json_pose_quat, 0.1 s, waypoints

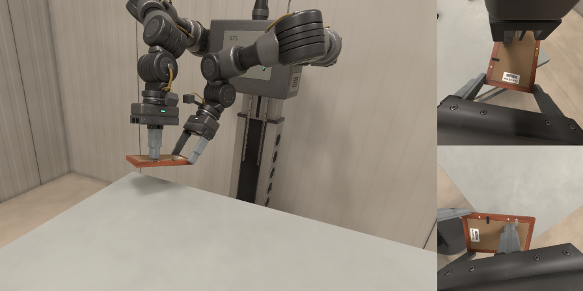R 629 10 922, 19 13 -97, 97 -18 17, 0. L 539 32 896, 61 -13 -78, -44 -88 -20, 99. Camera 1044 426 1161, -82 -46 -34, -51 85 8
{"right": {"position": [0.629, 0.010, 0.922], "rotation": [0.012, 0.758, 0.641, 0.117], "gripper": 0.000}, "left": {"position": [0.539, 0.032, 0.896], "rotation": [0.021, -0.911, 0.248, -0.328], "gripper": 0.099}}

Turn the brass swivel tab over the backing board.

{"right": {"position": [0.619, -0.002, 0.932], "rotation": [0.012, 0.760, 0.639, 0.117]}, "left": {"position": [0.538, 0.032, 0.897], "rotation": [0.021, -0.911, 0.248, -0.330], "gripper": 0.089}}
